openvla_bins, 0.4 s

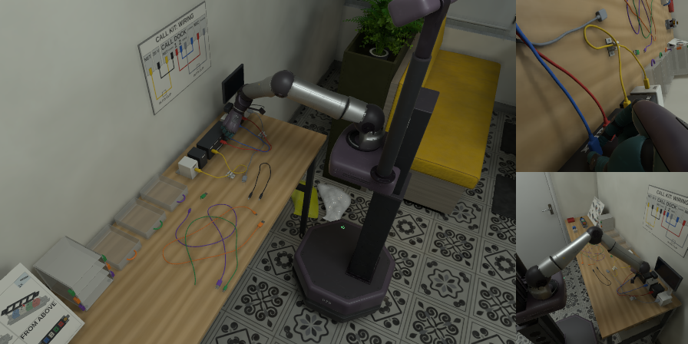R -148 -175 1899, -46 44 77, -18 80 -57, 0, tips 19 38 123, 16 63 125, 7 45 63, -10 43 56, -22 42 51. Base. Camera 2112, 0 -70 -72

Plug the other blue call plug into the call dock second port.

131 129 127 123 133 135 0 128 128 128 128 128 128 128 128 128 128 128 128 128 128 128 128 128 128
